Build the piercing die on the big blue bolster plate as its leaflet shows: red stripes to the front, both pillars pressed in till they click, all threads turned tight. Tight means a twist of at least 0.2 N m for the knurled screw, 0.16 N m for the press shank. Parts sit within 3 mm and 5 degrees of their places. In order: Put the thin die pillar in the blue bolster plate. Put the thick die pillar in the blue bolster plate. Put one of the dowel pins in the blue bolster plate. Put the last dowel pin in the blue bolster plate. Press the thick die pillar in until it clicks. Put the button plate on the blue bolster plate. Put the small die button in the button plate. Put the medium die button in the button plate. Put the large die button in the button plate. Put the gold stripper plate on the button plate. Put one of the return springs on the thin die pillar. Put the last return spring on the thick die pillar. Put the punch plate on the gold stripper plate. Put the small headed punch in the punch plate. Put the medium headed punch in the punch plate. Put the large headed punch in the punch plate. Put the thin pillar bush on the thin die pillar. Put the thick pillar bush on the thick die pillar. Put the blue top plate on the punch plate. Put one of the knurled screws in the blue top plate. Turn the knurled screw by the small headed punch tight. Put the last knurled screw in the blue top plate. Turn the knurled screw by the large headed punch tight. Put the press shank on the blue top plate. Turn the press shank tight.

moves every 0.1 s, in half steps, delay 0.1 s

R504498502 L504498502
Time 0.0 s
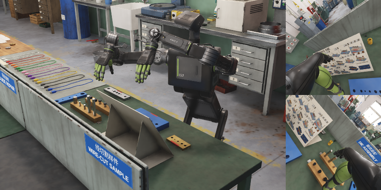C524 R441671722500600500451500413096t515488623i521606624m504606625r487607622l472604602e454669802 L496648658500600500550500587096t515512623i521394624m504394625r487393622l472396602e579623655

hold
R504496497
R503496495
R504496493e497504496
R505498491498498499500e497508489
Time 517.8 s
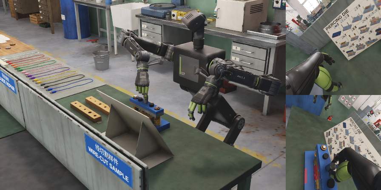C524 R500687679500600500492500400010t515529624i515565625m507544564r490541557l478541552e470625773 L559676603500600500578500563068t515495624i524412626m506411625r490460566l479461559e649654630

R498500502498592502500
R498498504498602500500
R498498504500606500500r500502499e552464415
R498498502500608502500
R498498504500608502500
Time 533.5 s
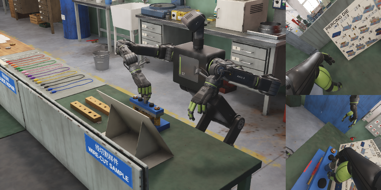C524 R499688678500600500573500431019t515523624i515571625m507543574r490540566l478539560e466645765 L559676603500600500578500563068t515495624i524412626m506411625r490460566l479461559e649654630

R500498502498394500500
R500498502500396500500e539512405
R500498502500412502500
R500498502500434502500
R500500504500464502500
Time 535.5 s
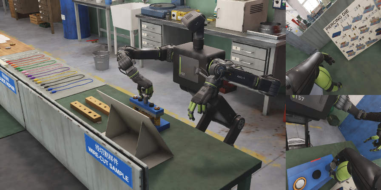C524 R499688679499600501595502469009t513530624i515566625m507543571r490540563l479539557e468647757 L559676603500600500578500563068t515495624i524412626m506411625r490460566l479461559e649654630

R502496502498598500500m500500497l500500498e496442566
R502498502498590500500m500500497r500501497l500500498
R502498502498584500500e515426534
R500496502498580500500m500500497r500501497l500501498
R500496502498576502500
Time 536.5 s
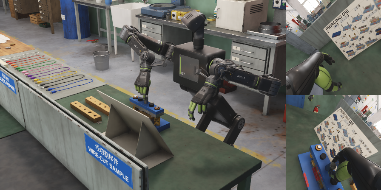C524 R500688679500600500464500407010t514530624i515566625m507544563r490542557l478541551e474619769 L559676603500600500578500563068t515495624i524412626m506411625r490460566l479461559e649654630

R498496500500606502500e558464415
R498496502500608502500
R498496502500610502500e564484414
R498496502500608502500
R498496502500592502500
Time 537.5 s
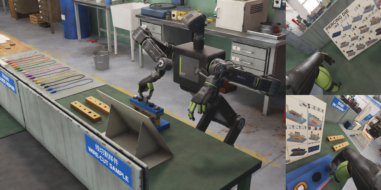C524 R500688679499600500405499531011t514529624i515565625m507545563r490543556l478541551e494615738 L559676603500600500578500563068t515495624i524412626m506411625r490460566l479461559e649654630

R500498502500500500500
hold
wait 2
Ri501494498
R498496504t502506499i500497499
R496494504502496498500t500499500i500501500
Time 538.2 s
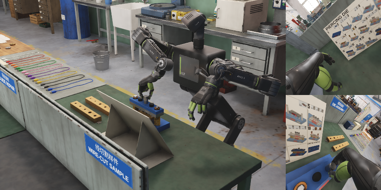C524 R500688679499600500405499531012t514528624i515565625m507545563r490543556l478541551e494615738 L559676603500600500578500563068t515495624i524412626m506411625r490460566l479461559e649654630

R496494502502476498500t500498500i500502500
R498496502500450498500t500497499i500504500
R498498504500424496500i500502500
R499498506500404498500e453496568
R501498506500394498500
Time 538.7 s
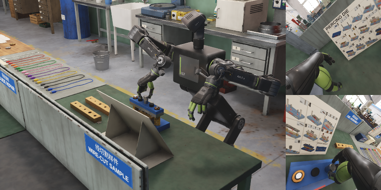C524 R499688679500600500401500486018t514524624i515568625m507545563r490543556l478541551e489614744 L559676603500600500578500563068t515495624i524412626m506411625r490460566l479461559e649654630

R502498504500392498500t500501500e442518583
R502500502500394498500t500499501i500501501m500499503r500499502l500499502
R502500502500396498500t501499501i500502501m500499506r500499504l500499503
R500498502500402498500r500497505l501498506e458544566
R500498502498412498500i500501500m499500506r500499506l500500504
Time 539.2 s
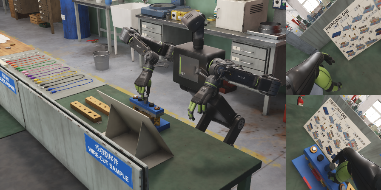C524 R499688679500600502466502406019t515523624i515570625m507544568r490541560l478540554e472622769 L559676603500600500578500563068t515495624i524412626m506411625r490460566l479461559e649654630

R502498502498418498500m499500505l500500502
R500498502498422498500m500499504r500501503l500500502
R500498502498422498500m500500502r500500502
R500498504500420498500m500500502r500500502
R500498504500416500500l501500501
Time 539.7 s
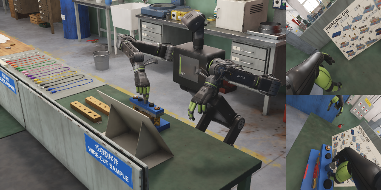C524 R499687679500600501540501408019t515523624i515570625m506544573r490540565l478540558e466637773 L559676603500600500578500563068t515495624i524412626m506411625r490460566l479461559e649654630

R500498502498412500500l501500501
R500498502498404500500
R502498502500396500500l500499501e520532417
R502498502500394500500
R500498502500398500500l500500501
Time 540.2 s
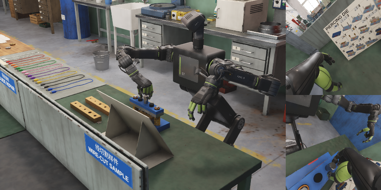C524 R499687679501600500597500476019t515523624i515570625m506543574r490541566l479539559e469649755 L559677603500600500578500563068t515495624i524412626m506411625r490460566l479461559e649655630

R500498504500414500500e540498421
R500500504500438500500
R500498504500466502500
hold
hold
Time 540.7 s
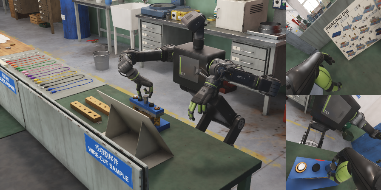C524 R499687679501600500597499524019t515523624i515570625m506543574r490541566l479539560e475649743 L559676603500600500578500563068t515495624i524412626m506411625r490460566l479461559e649655630

hold
Rt500505500i500495500
hold
R500500502500502502500t500505500i500495500
Rt500505500i499500500
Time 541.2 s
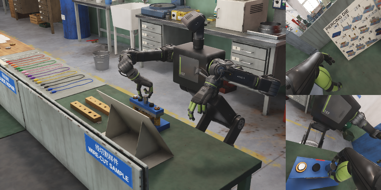C524 R499687679501600500597499524013t515527624i515568626m506543574r490541566l479539560e475649743 L559676603500600500578500563068t515495624i524412626m506411625r490460566l479461559e649655630

R500500504t500505500
R500500504500506500500t500500499i500498500
R502500502500526500500t500503499i501492499m500500499l500500499
R502500502500550502500t501507498i502488497m500500497r500500497l500500497
R500500504498576502500t501511497i501486496l501500497e466494565
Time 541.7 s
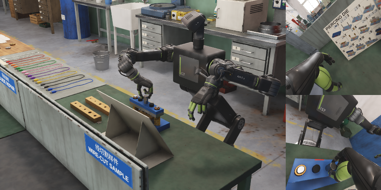C524 R499688679499600501600501504010t515529624i515566626m506544573r490541565l479539559e472649747 L559676603500600500578500563068t515495624i524412626m506411625r490460566l479461559e649655630

R500500504498598500500i501488496m500500497r500500497
R498500504498608500500t502511497i501489497m500500497r500500497l501501498
R498500502498606500500m500500497l500500498e478470584
R500500502498598500500i502488497m500500497r500500497l500500498e492448568
R500500502498590500500m500500497r500500497l500500498e503434551
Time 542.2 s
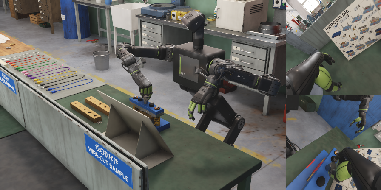C524 R499688679499600501562501421010t515530624i515566625m506544568r491540561l479540555e465642769 L559676603500600500578500563068t515495624i524412626m506411625r490460566l479461559e649654630

R498500502498584500500
R498500502498580502500m500500497r499501497l500501498
R498500502498578502500
R498500502498578500500
R498500502498580500500i501489497m500501498r500501499l500501499e521466472
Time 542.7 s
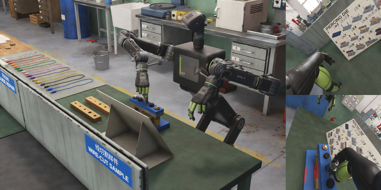C524 R499688679499600500491500400010t515530624i516565625m506544565r490541557l478541552e470625773 L559676603500600500578500563068t515495624i524412626m506411625r490460566l479461559e649654630

R498500502500582500500e516486457
R498500502500592500500
R496498502500598500500r500501499l500500499
R498498502500578502500
R498498502500552502500
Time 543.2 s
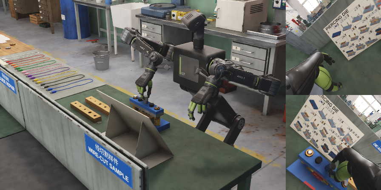C524 R500688679500600500423500436011t515529624i515564625m506545563r490542556l478541551e477619758 L559676602500600500578500563068t515495624i524412626m506411625r490460566l479461559e649654630

R498498504500538500500
R498498504500536500500e523488468
R498498502500536500500
R498498502500536500500
R498498504500536500500
